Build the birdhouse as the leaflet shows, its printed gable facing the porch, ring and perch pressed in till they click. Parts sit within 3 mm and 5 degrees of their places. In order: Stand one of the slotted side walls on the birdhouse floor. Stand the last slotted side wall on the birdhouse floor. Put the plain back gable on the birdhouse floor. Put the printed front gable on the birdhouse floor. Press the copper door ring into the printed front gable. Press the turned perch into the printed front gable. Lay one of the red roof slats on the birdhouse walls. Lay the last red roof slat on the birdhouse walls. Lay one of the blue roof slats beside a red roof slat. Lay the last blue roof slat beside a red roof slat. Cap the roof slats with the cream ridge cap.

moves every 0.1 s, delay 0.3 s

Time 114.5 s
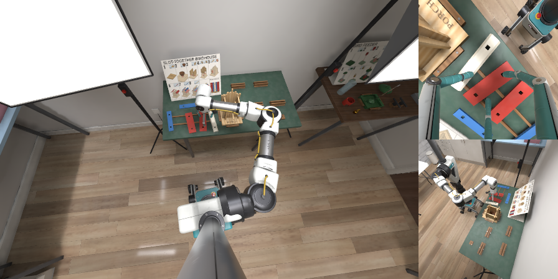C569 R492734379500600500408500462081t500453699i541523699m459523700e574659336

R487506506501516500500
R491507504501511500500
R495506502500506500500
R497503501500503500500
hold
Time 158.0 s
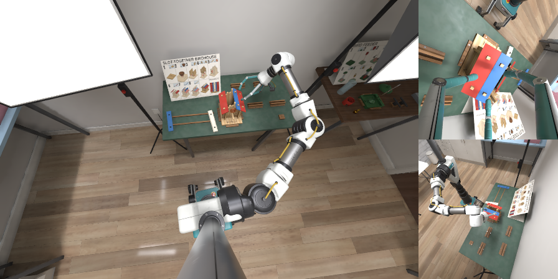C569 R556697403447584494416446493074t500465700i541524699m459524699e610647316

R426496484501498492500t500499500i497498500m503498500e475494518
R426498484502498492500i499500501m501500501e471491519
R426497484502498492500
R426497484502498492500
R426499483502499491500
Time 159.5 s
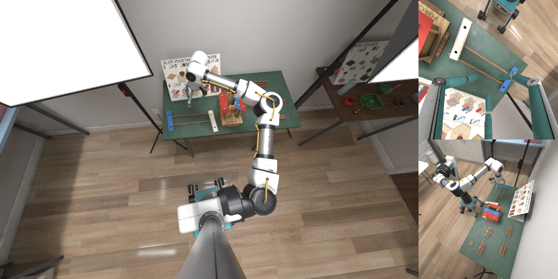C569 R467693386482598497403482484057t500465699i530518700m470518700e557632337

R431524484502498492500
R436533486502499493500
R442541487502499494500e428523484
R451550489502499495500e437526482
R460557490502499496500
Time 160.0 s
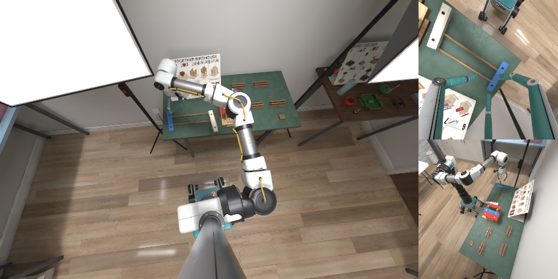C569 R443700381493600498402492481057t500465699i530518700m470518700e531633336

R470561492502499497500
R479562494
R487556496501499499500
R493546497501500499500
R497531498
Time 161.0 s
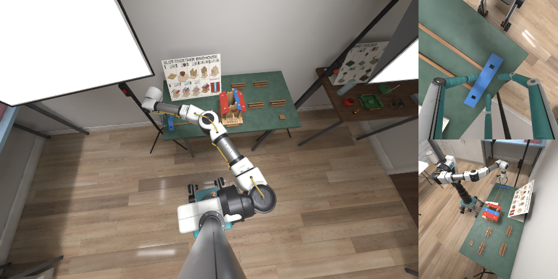C569 R424738377501600500402501480057t500465699i530518700m470518700e501655328

hold
hold
R501499499
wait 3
R500508498
R500516499e494508496
R500521499
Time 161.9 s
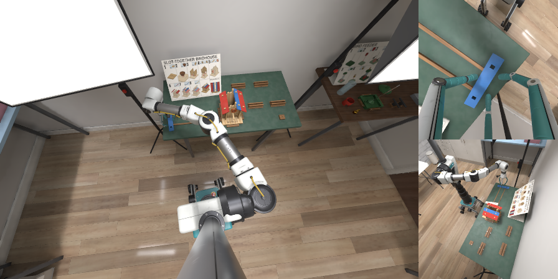C569 R424738377501600500402501480057t500465699i530518700m470518700e501655328

R500519499
R501512499
hold
hold
hold
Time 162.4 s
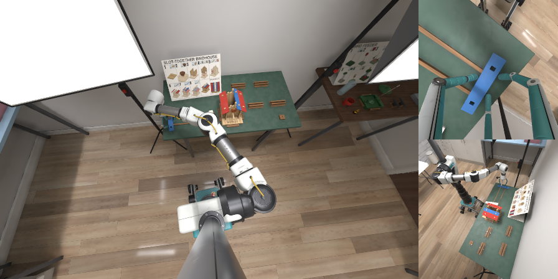C569 R424744377501600500402501480057t500465699i530518700m470518700e500657327

hold
Rt500505500i495497500m505497500
R500499498
Rt500505500i495497500m505497500
Rt500501500i495497500m505497500
Ri500499500m505497500
Rm505496500
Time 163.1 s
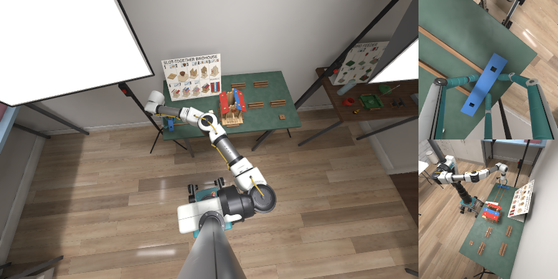C569 R424745377501600500402501480049t500468700i526516700m474516700e500658327

Rm505496500
Rm505496499
Ri499499500m502498499
Rt500506498i493496498m506495497
Rt500511497i488493496m510492496
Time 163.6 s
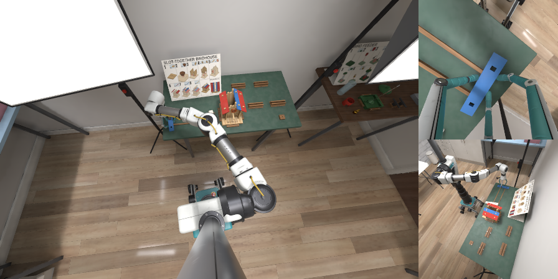C569 R424745377501600500402501480045t500468700i525515700m479514701e500658327

Rt500513497i486491496m513490496
Rt500513497i491492497
Ri498492499m505489498
Rt500512497i502492499m501489498
Rm499488498
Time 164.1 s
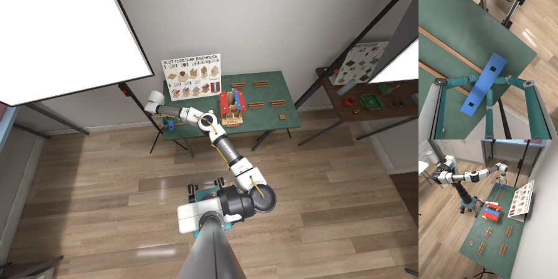C569 R424746377501600500402501480034t500469699i515513697m487513698e500658327

hold
Ri501492499m499488498
R501497499
R507490500500500499500i503492500m499488498
R515481501501500498500
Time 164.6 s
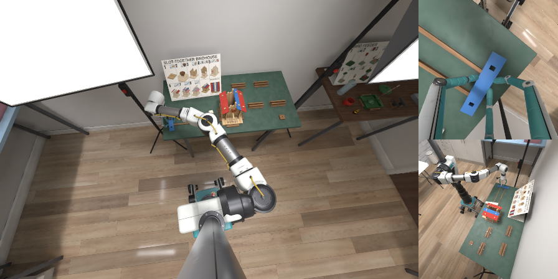C569 R424745377501600500402501480033t500467699i516511697m487511698e500658327

R531475504501501496500
R544473507501501494500
R555474509501502492500e539478517
R559474510501502491500e539477515
R560475509501502491500e539478513
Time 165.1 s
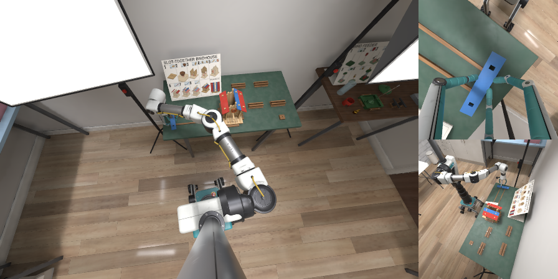C569 R432739379504600501402505480033t500467699i516510698m487510698e509654332

R560475509501501491500e538480511
R560475510501501491500e536481509
R561475510501502490500e535481506
R560475510501502490500
R560474510501502490500
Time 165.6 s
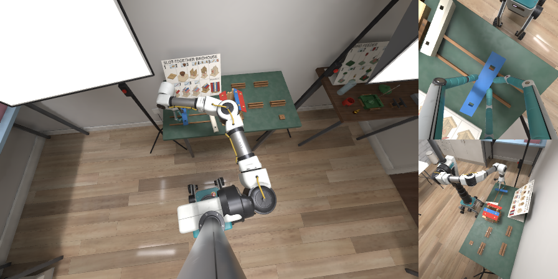C569 R457729383516599503403516483033t500467699i516510698m487510698e526644337

R560475510501502491500t500515497m499490499
R560475510501502491500e533485501
R560476509501502491500e533483499
R559475509501502491500
R559475509501501491500
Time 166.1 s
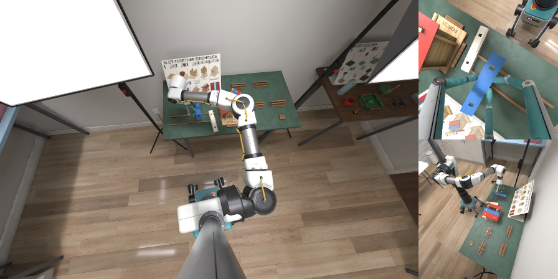C569 R480720387527596504405527485033t500467699i516510698m487511698e538638338

R559475510501501490500
R560475510501502490500e529488496
R559475510501502491500e526488496
R556477510501502491500e525490495
R551480508501501492500e524493495
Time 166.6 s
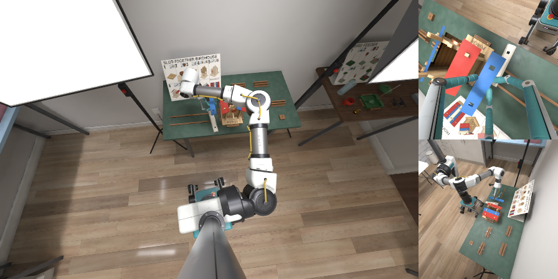C569 R505710392539592505409539488034t500467699i516510698m487511698e552631337

R541488506501501493500e519497496
R530494504e515499497
R517497502
hold
hold
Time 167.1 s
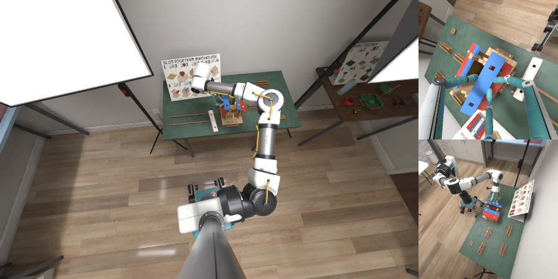C569 R528702395549587505413549490034t500467699i516510698m487511698e564626335

hold
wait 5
R500504501501501498500
R501508502502502496500
R501508502
hold
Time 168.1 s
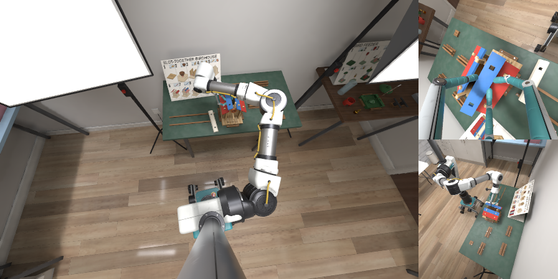C569 R530702396550587505414550491034t500467699i516510698m487511698e565626334

hold
R500499498
hold
hold
hold
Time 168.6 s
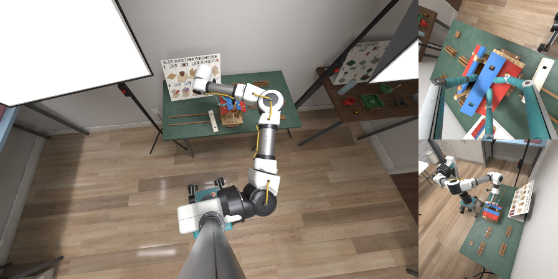C569 R531704397553585505415553493034t500467699i516510698m487511698e563627335

R500499499
R500500499
R501501499
R501501499
R501501499
R501501499
R501502499
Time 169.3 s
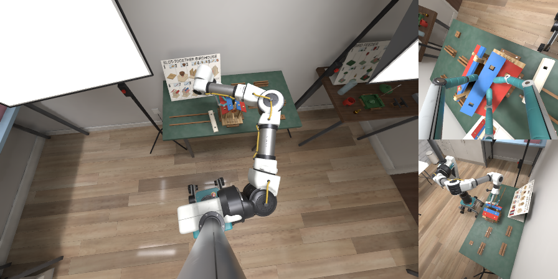C569 R531705397553585505415553493034t500467699i516510698m487511698e564628335

R501501499
hold
hold
R500500498t500508499i501496500m499495500
Rt500499500i500500501m500500501
Ri501501500m499501500
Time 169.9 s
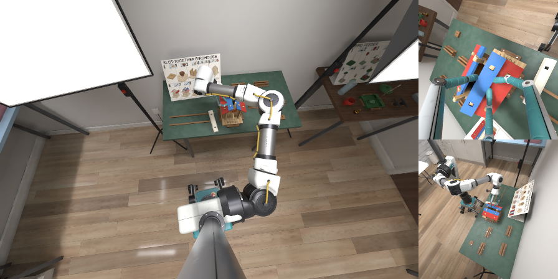C569 R532706397553585506415553493033t500467699i516510698m487511698e564628335

Rt500499500i502501500m498501500
Rt500499500i503501500m497501500
Rt500498499i504502500m496502500
Rt500493500i514507502m486506502
R500499499t500494500i518509502m479509502
